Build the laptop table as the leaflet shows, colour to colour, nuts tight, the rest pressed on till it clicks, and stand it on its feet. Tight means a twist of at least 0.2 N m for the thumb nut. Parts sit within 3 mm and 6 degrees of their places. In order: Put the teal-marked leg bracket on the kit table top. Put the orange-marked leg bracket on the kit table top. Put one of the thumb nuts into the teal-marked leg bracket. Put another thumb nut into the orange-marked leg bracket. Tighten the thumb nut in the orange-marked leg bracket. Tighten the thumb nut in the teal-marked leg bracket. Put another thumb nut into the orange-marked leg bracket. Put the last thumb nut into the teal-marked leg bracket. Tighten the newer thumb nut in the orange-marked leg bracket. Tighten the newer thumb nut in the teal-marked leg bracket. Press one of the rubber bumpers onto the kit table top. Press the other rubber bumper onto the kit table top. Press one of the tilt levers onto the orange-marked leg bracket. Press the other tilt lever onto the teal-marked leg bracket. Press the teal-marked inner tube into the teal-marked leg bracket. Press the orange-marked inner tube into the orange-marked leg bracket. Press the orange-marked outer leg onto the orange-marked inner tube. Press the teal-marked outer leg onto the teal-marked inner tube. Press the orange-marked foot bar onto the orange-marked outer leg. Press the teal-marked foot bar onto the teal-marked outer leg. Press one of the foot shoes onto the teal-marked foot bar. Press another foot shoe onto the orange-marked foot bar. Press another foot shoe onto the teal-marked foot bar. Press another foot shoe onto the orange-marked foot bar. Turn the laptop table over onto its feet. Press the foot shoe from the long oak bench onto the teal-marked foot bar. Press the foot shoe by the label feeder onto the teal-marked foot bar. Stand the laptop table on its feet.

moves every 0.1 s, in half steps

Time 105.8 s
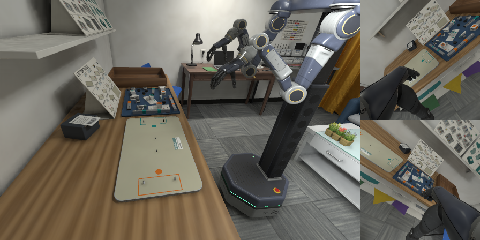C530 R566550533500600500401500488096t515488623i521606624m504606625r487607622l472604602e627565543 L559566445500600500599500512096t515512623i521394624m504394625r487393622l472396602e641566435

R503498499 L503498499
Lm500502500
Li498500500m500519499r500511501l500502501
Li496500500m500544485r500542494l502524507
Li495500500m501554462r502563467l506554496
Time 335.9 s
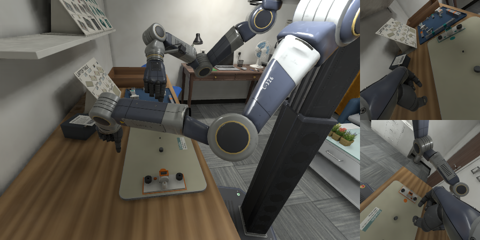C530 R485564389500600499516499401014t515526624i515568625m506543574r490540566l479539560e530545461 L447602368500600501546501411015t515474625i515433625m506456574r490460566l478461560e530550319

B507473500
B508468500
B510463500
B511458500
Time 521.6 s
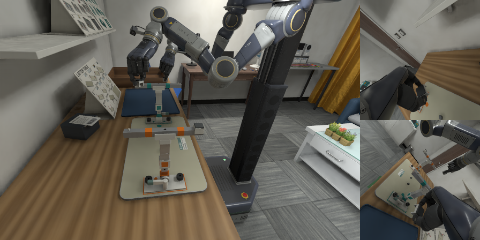C530 R484570479471595486507487401011t516528624i515564625m507545563r490543556l478542551e554564536 L465548393498599488544512589012t515472624i515436625m507455562r490457556l478458551e540537392

R555428421494492499500 L509492381494460503500
R559438418493492501500t500520493 L510502382494462503500
R562454413493490501500 L509512384495462504500e504484472
R561476415491490500500 L510520387495460504500e500480475
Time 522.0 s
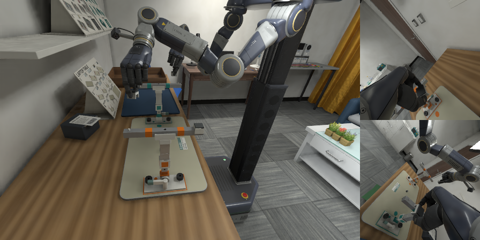C530 R496556461472594480514483402011t515528624i515564625m507545563r490543556l478542551e548562533 L467549366500599484515516597012t515472624i515436625m507455562r490457556l478458551e541534386

R543510444494494499500 L509526388493460505500
R523536474496496500500 L509532397493462505500
R509528491 L507542433494474503500
L505546471496488503500
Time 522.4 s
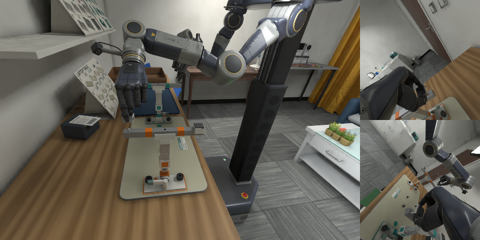C530 R503560452473593476517480404011t515529624i515565625m507545563r490543556l478542551e553564531 L468556345502598480488520597012t515472624i515436625m507455562r490457556l478458551e541531383

L502530492499496502500
L502508501
hold
hold
hold
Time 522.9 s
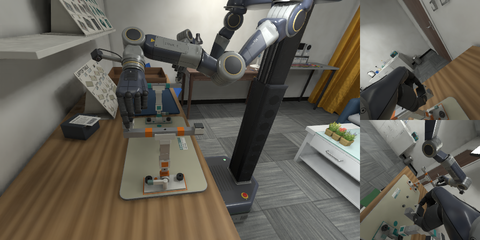C530 R502560452473593475517479404011t515529624i515565625m507545563r490543556l478542551e553564531 L468561343502598480487521597012t515472624i515436625m507455562r490457556l478458551e541532384

hold
hold
R502500505 L503496504
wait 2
R502498501
hold
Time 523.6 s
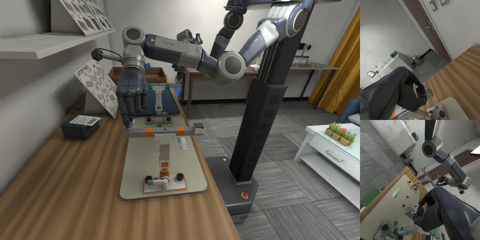C530 R502560452473593475517479404011t515529624i515565625m507545563r490543556l478542551e553564531 L468560344502598480487521597012t515472624i515436625m507455562r490457556l478458551e541532384

L502500501
R502504501 L502504501
R503508502501500503500 L502506501
R504510500500500504500 L504508500501500498500t501479493i503519494
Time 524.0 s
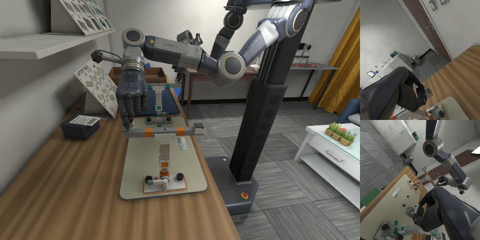C530 R502562452472593476517480404011t515529624i515565625m507545563r490543556l478542551e554565531 L468562343502598480487520597012t515472624i515436625m507455562r490457556l478458551e541532384

R503510499 L504508500
R503506499 L504506497
R504502497 L502502497502500501500
R503502495508500502500 L503500495508500502500
